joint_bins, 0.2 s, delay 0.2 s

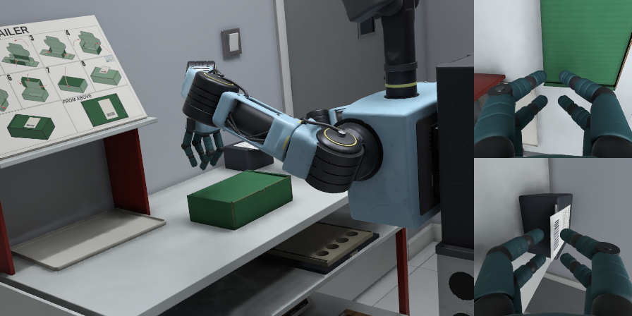R joints 75 64 -85 96 -163 40 -105, 689 -357 936, 92 -10 -37, 37 -4 93, 19, tips 18 -19 131, 19 16 131, -19 18 131, -19 -18 131. L joints 116 12 -109 64 -68 85 -132, 574 56 1003, 13 0 -99, -99 1 -13, 14, tips 19 15 131, 19 -15 131, -19 -15 131, -19 15 131. Torso joints 610. Base. Camera -554 1180 1412, 65 -72 -25, -76 -65 -11

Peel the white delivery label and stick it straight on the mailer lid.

128 126 128 124 128 126 127 10 128 130 128 128 126 128 128 127 128 128 130 128 128 128 128 128 128 128 128 31 128 128 128 128 128 128 128 128 128 128 128 128 128 128 128 128
